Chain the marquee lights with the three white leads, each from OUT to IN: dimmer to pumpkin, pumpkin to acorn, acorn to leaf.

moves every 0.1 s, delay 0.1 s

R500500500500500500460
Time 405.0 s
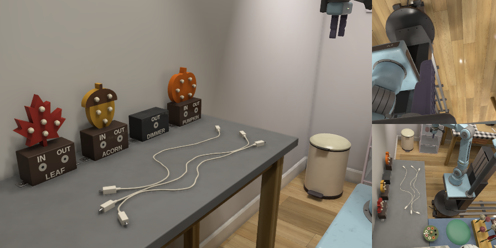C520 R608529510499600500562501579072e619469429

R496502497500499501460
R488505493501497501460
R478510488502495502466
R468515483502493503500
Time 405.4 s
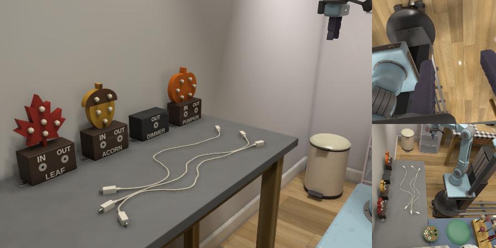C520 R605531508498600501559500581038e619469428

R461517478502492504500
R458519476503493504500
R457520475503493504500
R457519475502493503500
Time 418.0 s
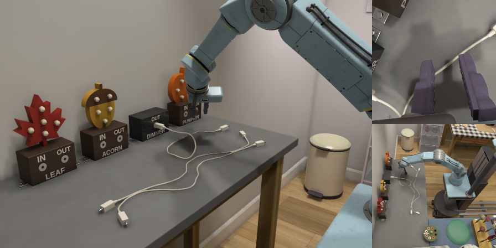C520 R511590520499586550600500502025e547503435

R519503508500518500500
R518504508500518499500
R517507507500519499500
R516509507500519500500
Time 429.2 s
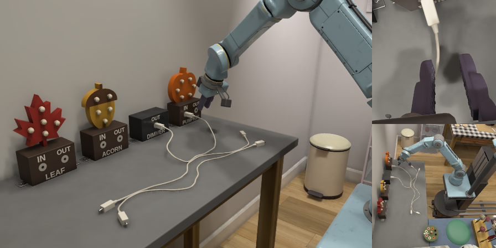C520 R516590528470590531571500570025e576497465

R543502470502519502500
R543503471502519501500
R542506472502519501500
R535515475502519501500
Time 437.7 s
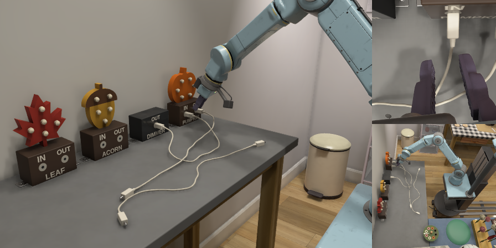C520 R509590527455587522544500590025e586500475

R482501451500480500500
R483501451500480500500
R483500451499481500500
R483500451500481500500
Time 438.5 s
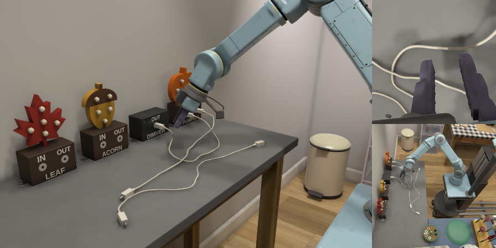C520 R493590481451587491483500599025e584498472

R483500451500481500500
R484501452500481500500
R484501452499481500500
R484500452500481500500
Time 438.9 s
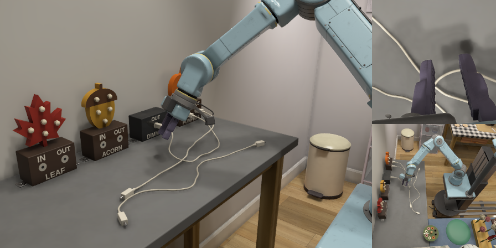C520 R487590462455587479459500591025e579500471

R484501452500481500500
R485504453500481500500
R486508455499481500500
R488514460499482500500
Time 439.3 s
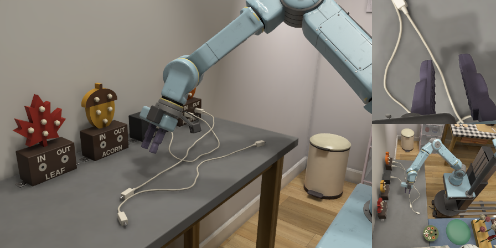C520 R481592441463587467434500575025e571504469

R489519465500482500500
R491520471500483500500
R494516479500486500500
R497510489500491500500
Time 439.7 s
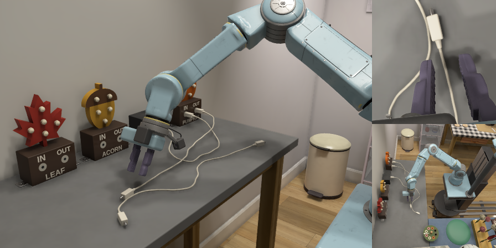C520 R476600426474587458416501553025e558515468

R499504495500496501500
hold
R501499501500500500500
R500500501
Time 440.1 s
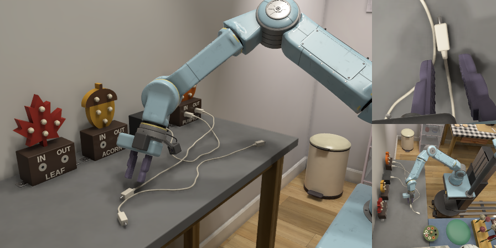C520 R476601425475587457413500550025e557516468

hold
R498501497
R494503492500502500500
R492506490
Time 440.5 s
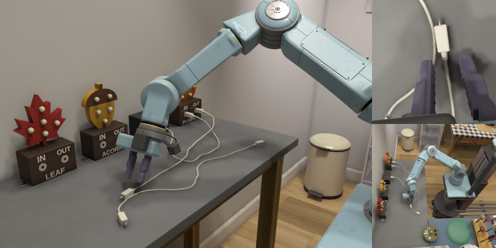C520 R475602423475587457414500551025e556517467

R491508490500502500500
R492510491
R494511493
R497508498
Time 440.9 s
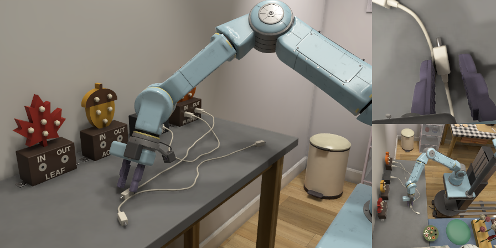C520 R472605420474587457415501553025e553518465

hold
R500500500
R500500500500500500475
R500500500
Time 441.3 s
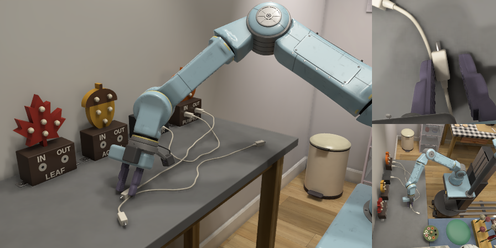C520 R472607420474587457415501553025e552520464

hold
hold
hold
hold
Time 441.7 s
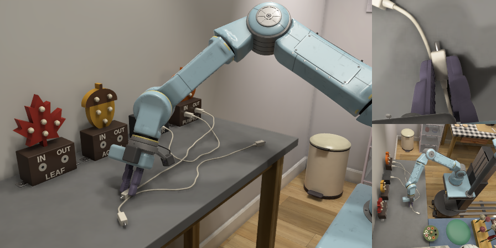C520 R472606420474587457415501553013e552520464

hold
hold
R499492501
R498483502500501500500
R497481505500505500500
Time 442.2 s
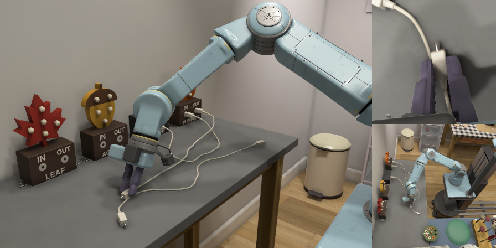C520 R472605420474587457415501553013e552519464

R496484508500509500500
R495485511500513500500
R494485513500517500500
R492487516500518500500
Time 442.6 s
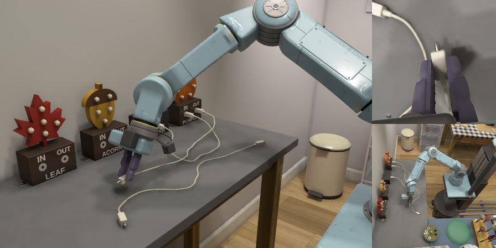C520 R469597424468587462424501566013e556511461

R491490518501518500500
R491492519501518500500
R491493519500518501500
R492496521500519501500
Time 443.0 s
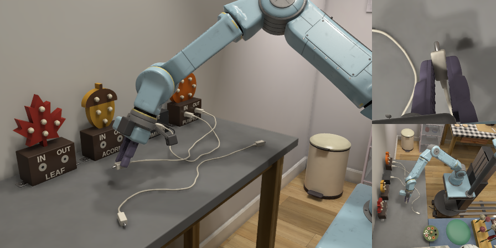C520 R466592432458587473445500584013e557506456

R492498520500518500500
R491498520500518500500
R491499521500518500500
R492500521501518499500
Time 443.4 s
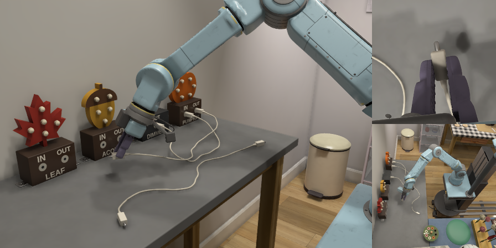C520 R462591441452586485471501596013e555503450

R492500521501518500500
R492500521500519500500
R493501521500519500500
R493502520500518500500
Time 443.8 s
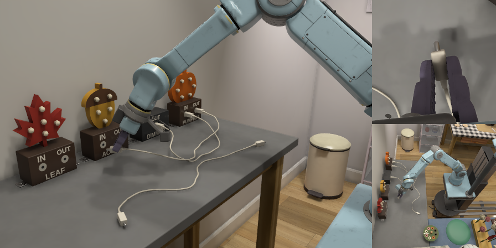C520 R459591449450587497495500600013e553503445

R493502518501518500500
R493505517501518500500
R493506515500518500500
R494508513500518500500
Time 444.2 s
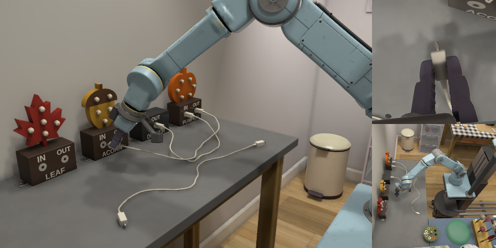C520 R455593457451587511522500598013e548504437

R495509511500519500500
R496509507500518500500
R498508506501518500500
R499507504501515499500
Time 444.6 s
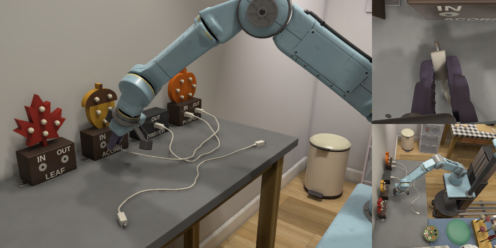C520 R453597462457587525551501586013e540510425

R498504503500511500500
R500502502500506500500
hold
R500500500
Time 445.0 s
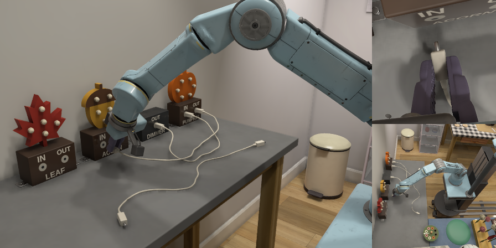C520 R452598463461587531562500578013e537512421

hold
hold
hold
R496500504500501500500
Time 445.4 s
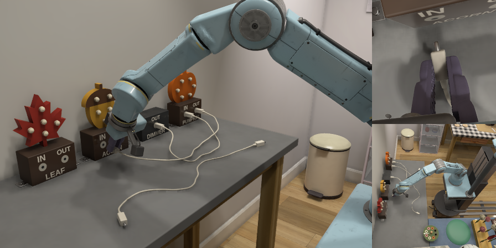C520 R452598463461587531562500578013e537512421

R493500508
R493500509
R493499508
R493500507
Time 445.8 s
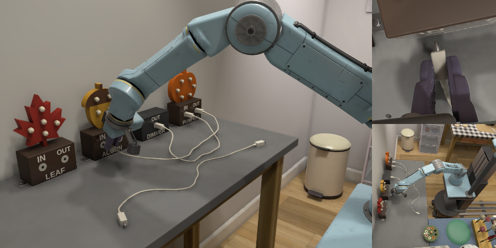C520 R450598466461587532563500578013e536514423

R494501506
R494500505
R493500506
R493500507
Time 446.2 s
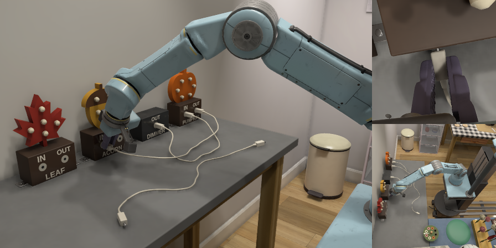C520 R447598468462587531563500578013e535517425

R494500506
R494500506
hold
R498500503
R501500500
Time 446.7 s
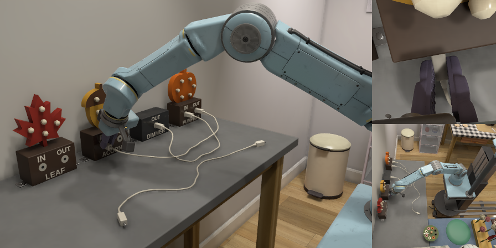C520 R447598468462587531564500577013e534518426

R502500499
hold
hold
R502500500500500500512
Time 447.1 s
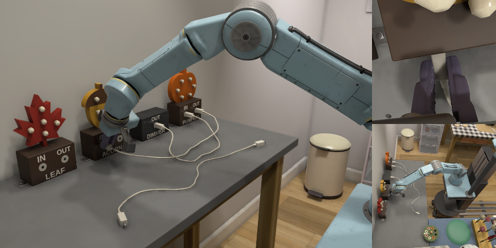C520 R447598468461587531563500578013e535517426

hold
R501500500
hold
R501499500
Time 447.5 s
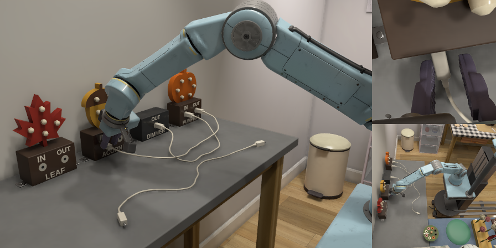C520 R447598468461586531563500578025e535517425

R502492497
R505484494500501500500
R513478494500502500500
R522480496500504500500
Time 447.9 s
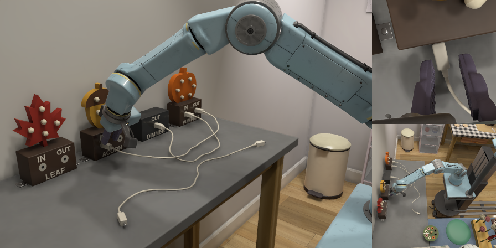C520 R449594466461586532563500577025e536514424

R529486503500510500500
R533495508500515500500
R535500510500517499500
R537500511500518499500
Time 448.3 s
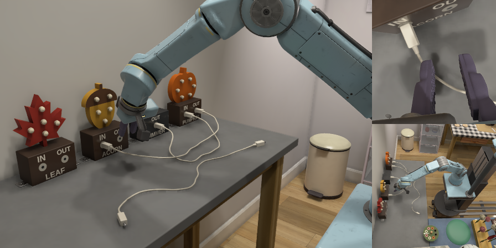C520 R462589469467586538575500566025e542505419

R537500511500519500500
R536501511500519500500e506492489
R536501511500519500500
R537501512500519499500
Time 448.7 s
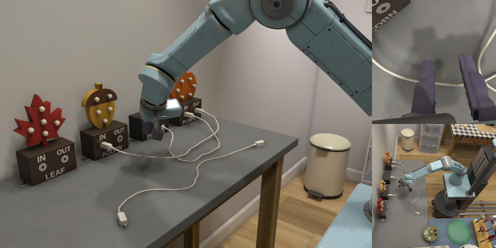C520 R480589474480587546592501538025e546500412

R536500511500518499500
R536501511500518500500
R537501511500519500500
R536500510500518499500
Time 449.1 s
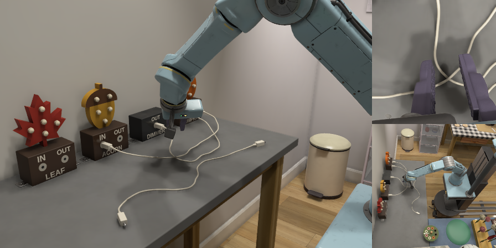C520 R494589479492587549599501515025e547498409

R536500510500518499500
R537500510500519500500
R537501510500519500500
R537501510500518500500
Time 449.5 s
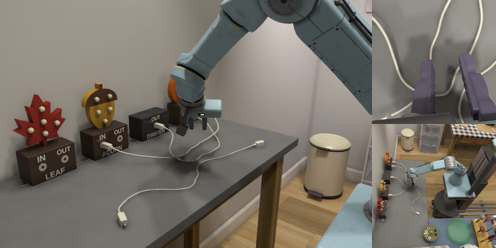C520 R512589484508587549599500483025e548497407

R536500510500518499500
R537500510500519499500
R536501509500519500500
R536502509500518500500
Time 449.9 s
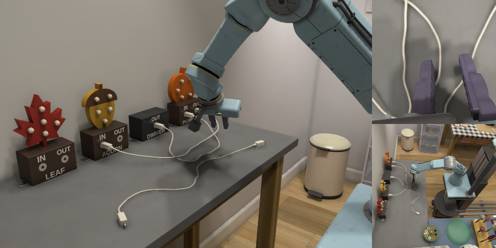C520 R528590488521587545590500456025e548497408

R535504509500518500500
R533508509500519500500
R530512507500518499500
R528515506500518499500
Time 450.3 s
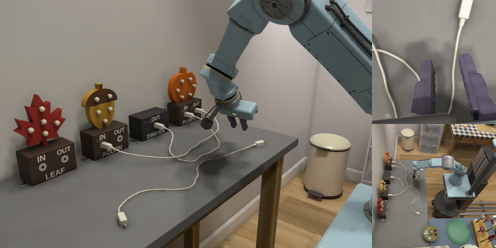C520 R541592492532587538577500436025e547498411

R522517505500518500500
R518517504500518500500
R513514502500515500500
R509509501500512500500
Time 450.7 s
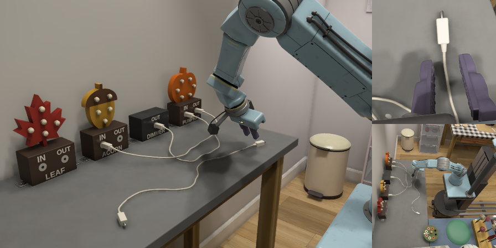C520 R550599494541587528557500418025e542504416

R505505501500507500500
hold
hold
hold
R504502503
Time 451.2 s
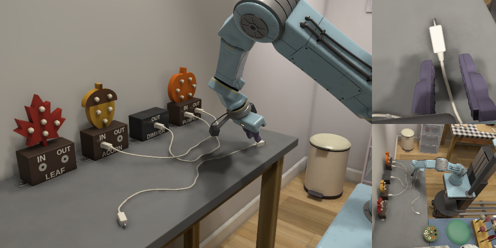C520 R552601494543587525550500413025e540507418

R509505506
R511509507
R511511506
R508511504
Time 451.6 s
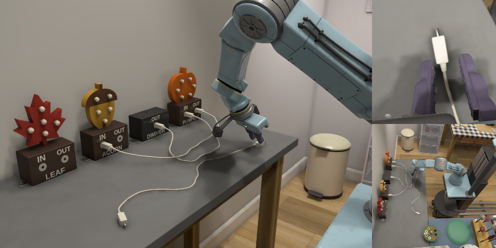C520 R555603496543587525550500413025e540508421

R505509501
R503505500
hold
hold
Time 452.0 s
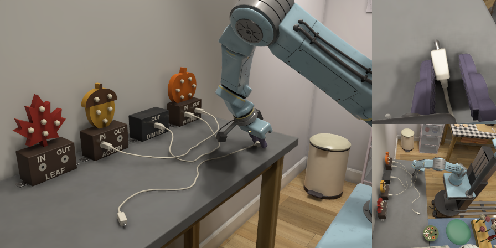C520 R557607497543587525550500413025e539509424

R499500500500500500475
hold
hold
hold
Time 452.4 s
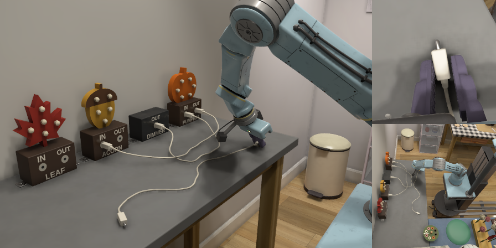C520 R557607497543587525550500413013e539509424

hold
hold
hold
hold
R498491499
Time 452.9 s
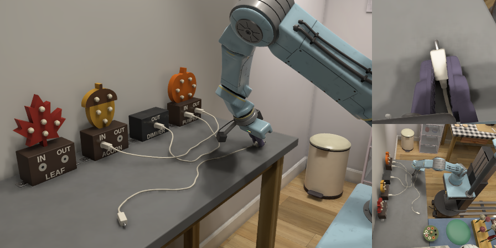C520 R557607497543587525550500413013e539509424

R494482499500499500500
R486479497500495500500
R478482496500490500500
R472483495500485500500
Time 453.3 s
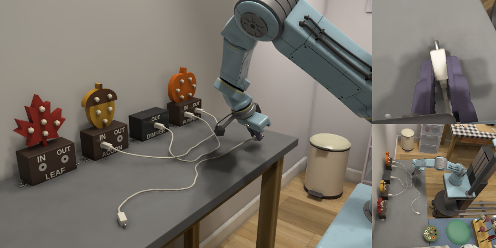C520 R553600496542587527555500416013e542505419

R470484494500482500500
R467486493500480500500
R466488493500480500500
R466491493500481500500
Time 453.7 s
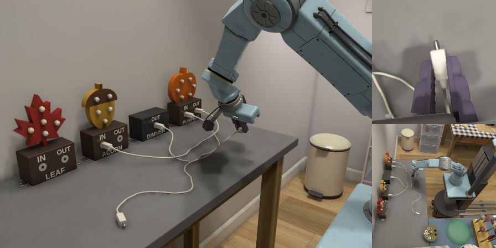C520 R541594494534587536573500431013e544502413

R465494492500481500500
R464497491500481500500
R463498491500481500500
R464499492500481500500
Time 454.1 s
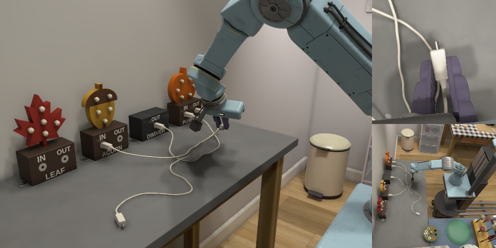C520 R526591490523587545590500455013e546500409

R464500491500481500500
R464500491500481501500
R464500491500481501500
R465500491500481500500
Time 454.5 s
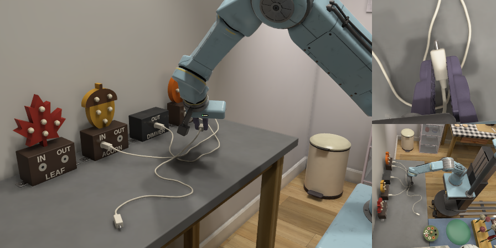C520 R510591486509587549598500483013e546500408

R464500490500480500500
R464500490500481501500
R464500490500481501500
R464500490500481500500
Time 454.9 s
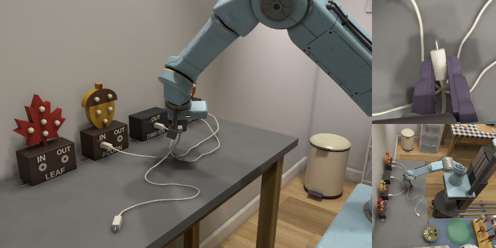C520 R493591481492587549599500515013e545501410

R464500490500481500500
R465501490500481500500
R466502491500481501500
R468505492500481501500
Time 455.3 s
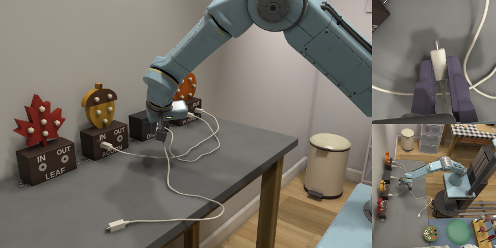C520 R477591476479586545590500543013e544503415

R471509494500480500500
R476512496500480500500
R482514499500481501500
R488513500500484501500
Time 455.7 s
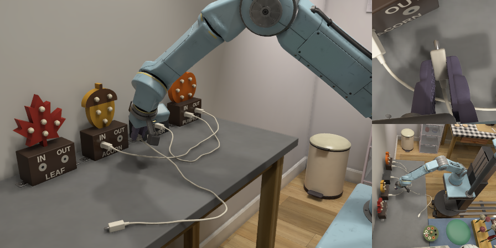C520 R465595474466586537574500568013e542506424

R491509500500488500500
R495505499500493500500
hold
hold
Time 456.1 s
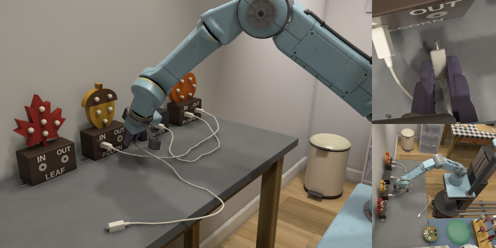C520 R462599474460586532562500578013e542507429

hold
R498500506499501500500
R495500510
R494500511
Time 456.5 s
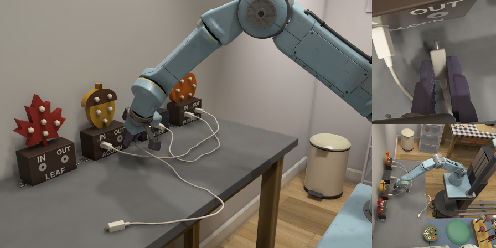C520 R461599475461586531563500578013e542509431

R493499509
R493500507
R494501505
R494500505
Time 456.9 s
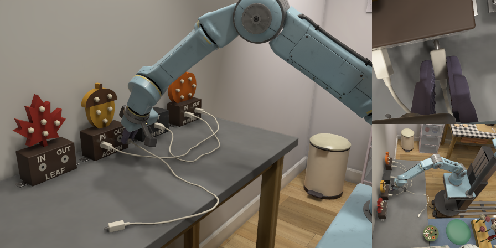C520 R459599479461586531563501578013e541511433

R493500506
R493500507
R494500507501501500500
R495500506
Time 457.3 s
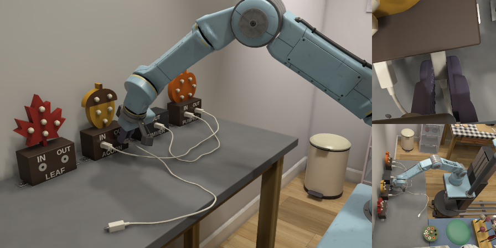C520 R456599480461587531563501578013e540513435

hold
R499500503
R502500500
R503500500
